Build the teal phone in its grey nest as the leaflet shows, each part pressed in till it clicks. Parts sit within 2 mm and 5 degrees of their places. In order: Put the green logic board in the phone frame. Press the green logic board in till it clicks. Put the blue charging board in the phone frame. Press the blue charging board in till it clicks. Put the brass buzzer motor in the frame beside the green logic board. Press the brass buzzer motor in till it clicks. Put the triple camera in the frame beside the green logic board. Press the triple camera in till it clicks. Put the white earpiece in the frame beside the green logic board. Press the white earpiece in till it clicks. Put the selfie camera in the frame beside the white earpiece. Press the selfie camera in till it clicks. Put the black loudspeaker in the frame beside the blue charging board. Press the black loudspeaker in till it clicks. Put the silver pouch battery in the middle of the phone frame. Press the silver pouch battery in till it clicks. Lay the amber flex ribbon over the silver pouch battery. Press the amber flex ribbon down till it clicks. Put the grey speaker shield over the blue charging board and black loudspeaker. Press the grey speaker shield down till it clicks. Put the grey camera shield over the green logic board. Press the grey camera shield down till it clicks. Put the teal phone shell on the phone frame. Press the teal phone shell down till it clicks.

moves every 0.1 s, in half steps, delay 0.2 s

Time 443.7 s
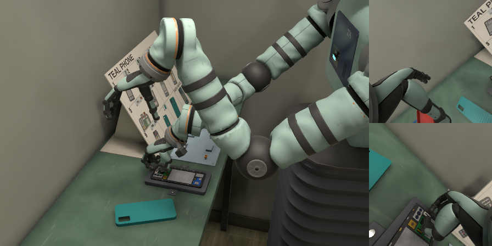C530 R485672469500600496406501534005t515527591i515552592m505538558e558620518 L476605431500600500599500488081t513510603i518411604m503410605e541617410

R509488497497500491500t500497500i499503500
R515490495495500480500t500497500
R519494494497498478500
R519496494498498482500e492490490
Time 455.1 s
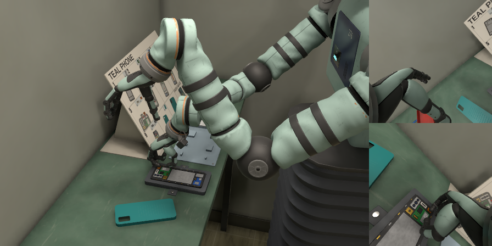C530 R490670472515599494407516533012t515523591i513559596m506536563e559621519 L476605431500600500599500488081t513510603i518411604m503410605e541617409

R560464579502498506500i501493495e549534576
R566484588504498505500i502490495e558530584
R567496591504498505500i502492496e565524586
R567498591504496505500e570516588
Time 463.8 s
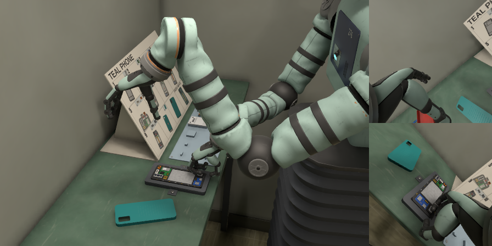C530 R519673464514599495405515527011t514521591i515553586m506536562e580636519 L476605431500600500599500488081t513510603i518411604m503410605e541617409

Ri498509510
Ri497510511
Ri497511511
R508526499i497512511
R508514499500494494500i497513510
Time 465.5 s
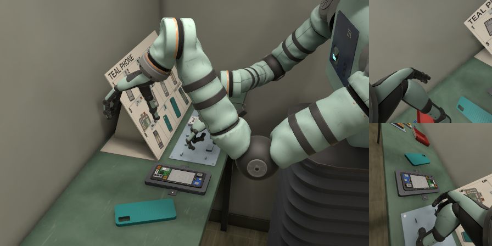C530 R519664492511599501408510463037t513506595i513574595m506536562e580626559 L476605431500600500599500488081t513510603i518411604m503410605e541617410

R500498568499462503500
R500498568499462504500
R500498568497462505500
R500498568497462503500
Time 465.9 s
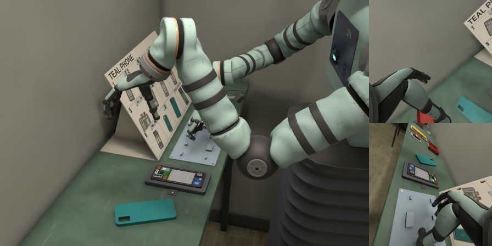C530 R518664505508600502420507441037t513506595i513573595m506536562e583619571 L476605431500600500599500488081t513510603i518411604m503410605e541617410

R499498566499462503500
R499498566499464504500
R499498566499462504500
R501496565499462504500
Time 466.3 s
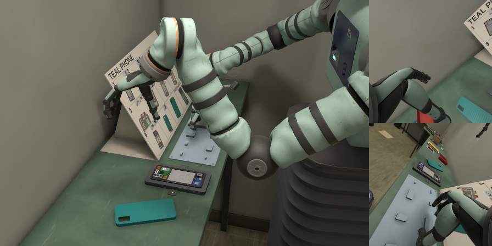C530 R518664520504600502440504420037t513506595i513573595m506536562e586609581 L476605431500600500599500488081t513510603i518411604m503410605e541617410

R501496565497462505500
R500500557497466503500
R501502542499474503500
R502502525501484502500
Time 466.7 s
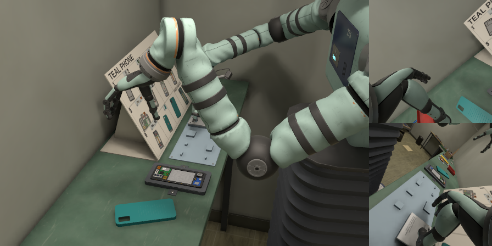C530 R517664535500600501464500407037t513506595i513573595m506536562e588604585 L476605432500600500599500488081t513510603i518411604m503410605e541617410

hold
R502496499
hold
hold
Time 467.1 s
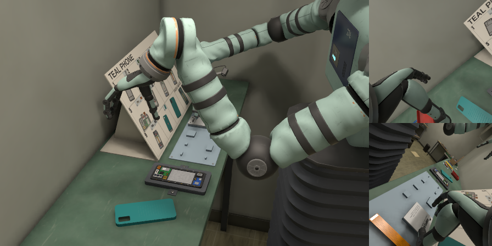C530 R517665540499600500473500404037t513506595i513573595m506536562e588603585 L476605432500600500599500488081t513510603i518411604m503410605e541617410

hold
hold
R501498496
hold
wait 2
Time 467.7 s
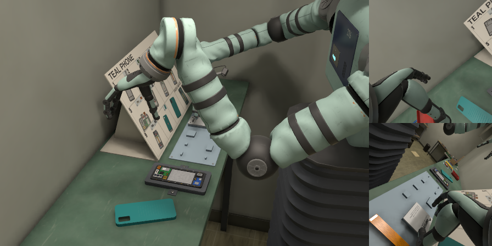C530 R517665540499600500473500404037t513506595i513573595m506536562e588603585 L476605432500600500599500488081t513510603i518411604m503410605e541617410

R501516497
R503536497499500498500
R503538497
R501530497
R501516497
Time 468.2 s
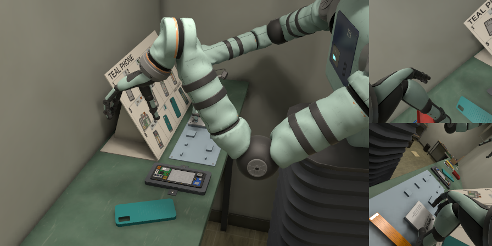C530 R517670539500600500473500404037t513506595i513573595m506536562e588607582 L476605432500600500599500488081t513510603i518411604m503410605e541617410

hold
hold
Rt500502498i500497497
Rt500505496i500495496
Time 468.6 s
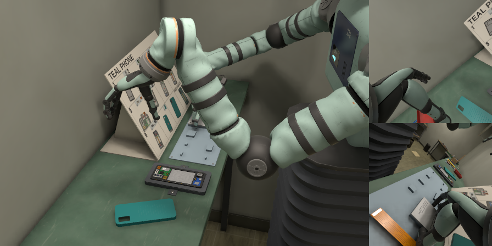C530 R517674539500600500473500404037t513506595i513573595m506536562e587608581 L476605432500600500599500488081t513510603i518411604m503410605e541617410

Ri500495496
Rt500503498i500499499
Rt500502500i501497500
Rt500505500i501493500m500500498
R501494497t500508500i501490499m500500497
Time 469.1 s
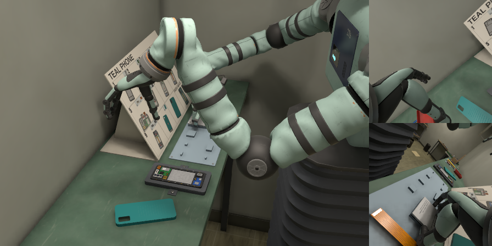C530 R517674539500600500473500404032t513509591i512571592m506536562e587608581 L476605432500600500599500488081t513510603i518411604m503410605e541617410

R501482497
R501466491m500500497
R497458467t501508499m500500497
R490460440
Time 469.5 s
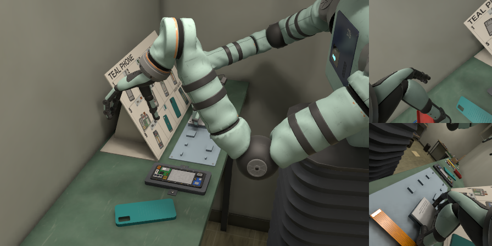C530 R517672539500600500473500404031t513509592i513569592m506536560e587607582 L476605432500600500599500488081t513510603i518411604m503410605e541617410

R484472417m500500497
R483484398500502500500
R482492392
R481496393500500500500m500500498
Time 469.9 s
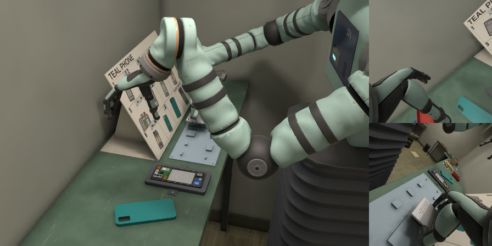C530 R515665528500600500473500404031t513509592i513569592m506537557e583606581 L476605432500600500599500488081t513510603i518411604m503410605e541617410

R481496393
R483496394
R483496394t500508499m500501499
R482496392
